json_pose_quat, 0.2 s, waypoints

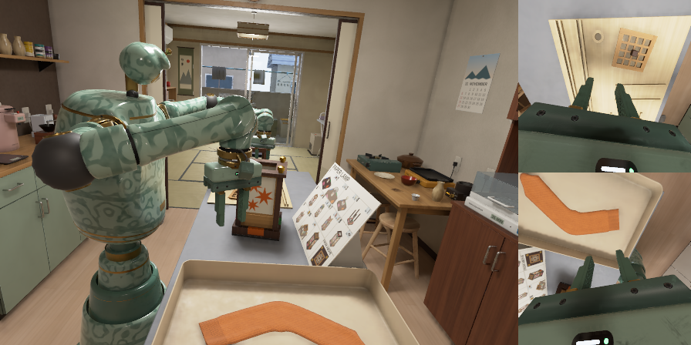R 419 -418 1120, 0 0 -100, -86 -51 0, 40. L 519 387 1026, 1 -1 -100, -97 25 -1, 40. Base. Camera 444 -992 1405, 5 95 -30, 100 -2 7
{"right": {"position": [0.419, -0.418, 1.120], "rotation": [0.001, -0.870, 0.494, 0.001], "gripper": 0.040}, "left": {"position": [0.519, 0.387, 1.026], "rotation": [0.001, 0.611, -0.792, 0.007], "gripper": 0.040}, "base": [0.000, 0.000, 0.000]}

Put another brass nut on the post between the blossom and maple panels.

{"right": {"rotation": [0.000, -0.870, 0.494, 0.001]}, "left": {"position": [0.506, 0.441, 0.995], "rotation": [0.001, 0.631, -0.776, 0.007]}}
